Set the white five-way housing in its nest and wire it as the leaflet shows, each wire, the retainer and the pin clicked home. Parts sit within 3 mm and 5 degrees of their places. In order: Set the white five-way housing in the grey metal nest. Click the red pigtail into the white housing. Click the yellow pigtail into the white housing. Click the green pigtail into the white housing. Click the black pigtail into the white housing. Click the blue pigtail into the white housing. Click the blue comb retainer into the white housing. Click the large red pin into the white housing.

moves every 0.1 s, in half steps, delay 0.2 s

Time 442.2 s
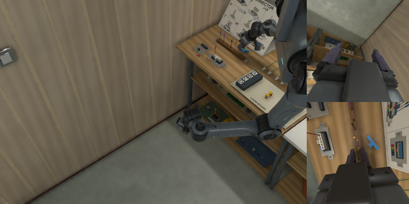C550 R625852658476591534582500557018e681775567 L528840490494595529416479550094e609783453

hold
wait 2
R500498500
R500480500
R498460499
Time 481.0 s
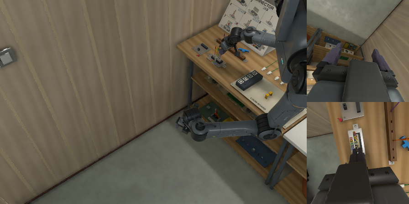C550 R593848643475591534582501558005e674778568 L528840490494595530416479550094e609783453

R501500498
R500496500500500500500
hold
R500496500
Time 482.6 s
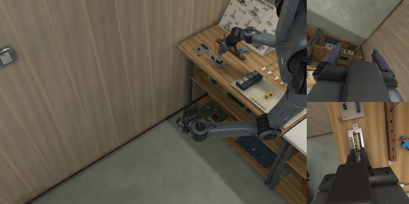C550 R593848643476591534582500558018e674779569 L528840490494595529416479550094e609783454

R533462495491516502500
R545466517485530500516
R557472541487550502500
R569482557486568504540
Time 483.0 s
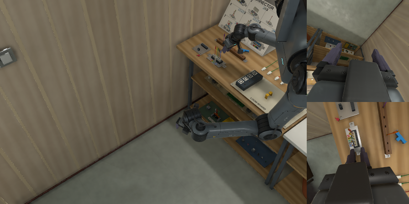C550 R599841642478592532587503550018e674779563 L529840489494595529416479550094e609783453

R576490563478574504540
R573498558467574505540
R571506551459570499540
R570514547455560491526
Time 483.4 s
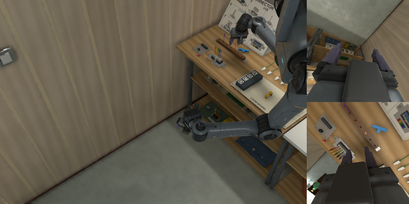C550 R614838654490596526600510500048e655784558 L529840489494595529416479550094e609783453

R564520547467542491500
R555530547485524494500
R545548538495510496500
R535560531
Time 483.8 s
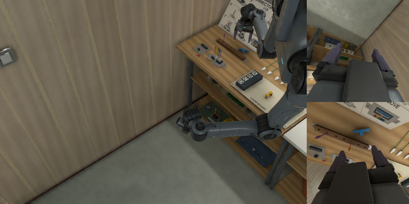C550 R628842665499600501592501460081e636785575 L528840490494595530416479550094e609783453

R521568521
R510570509
R502562501
R500550500
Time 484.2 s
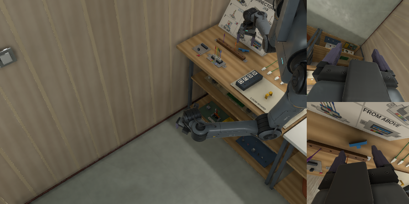C550 R635858670500600499591499458081e646782585 L528840490494595529416479550094e609783454

R499528502
hold
hold
R501500498
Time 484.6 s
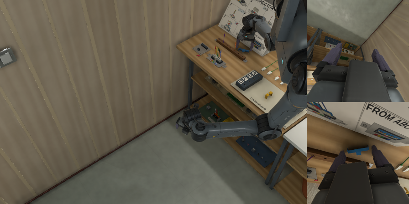C550 R635865671500600500591499458081e648782587 L528840490494595529416479550094e609783453

hold
hold
R500510500
R500522500
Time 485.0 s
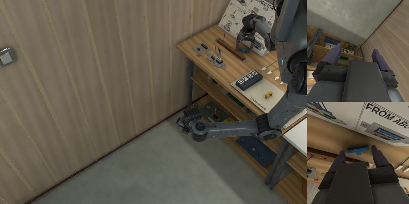C550 R635865670500600500591500458081e648782587 L528840490494595529416479550094e609783453

R502526501
R502522501
hold
R500502500
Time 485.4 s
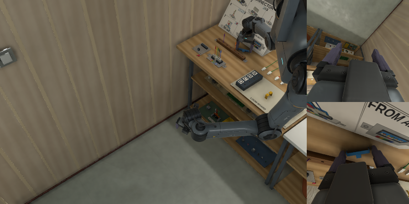C550 R635870670500600500591500458081e649781589 L528840490494595529416479550094e609783453

R500500500500500500460
R500500500500500500460
R500500500500500500460
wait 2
R500500500500500500460
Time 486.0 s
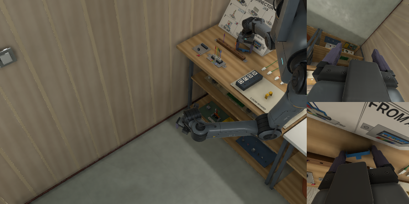C550 R635870670500600500591500458077e649781589 L528840490494595529416479550094e609783453

R499496498500502500490
R496482493500504500490
R494466484500506500490
R489466466499512502500
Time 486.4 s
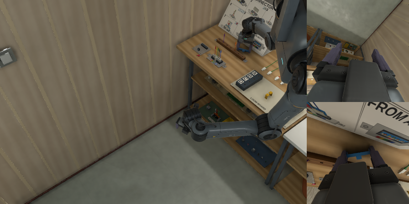C550 R635869670500600500590500457069e649781589 L528840490494595529416479550094e609783453

R483474449498520501500
R481484436498526501500
R478490429498530501500
R479498427498532501500
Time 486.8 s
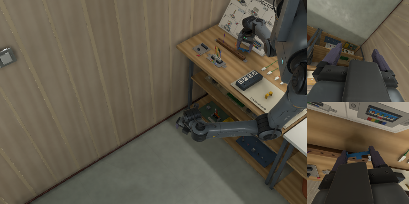C550 R632862661499600499585500447069e646784579 L528840490494595529416479550094e609783453

R477504429498532499500
R477510433498530499500
R480516438499526502500
R485524450499520502500e507496460
